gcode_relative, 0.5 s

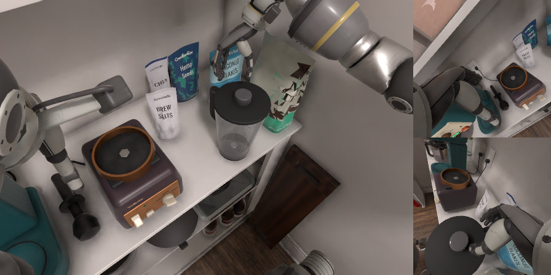R 634 -112 257, -39 12 -91, 74 63 -23, 52, tips 12 7 104, 18 72 105, 3 72 105, -10 72 102, -23 73 92. L 537 262 399, 0 0 -100, -100 0 0, 81, tips 13 10 103, 18 -89 104, 3 -89 105, -11 -90 102, -24 -88 86. Camera 312 223 652, 45 -36 -82, -61 -79 1

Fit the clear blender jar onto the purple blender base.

T1 G91 G1 X12.5 Y5.0 Z-12.1 A-3.2 B-8.9 C18.5 S52.5
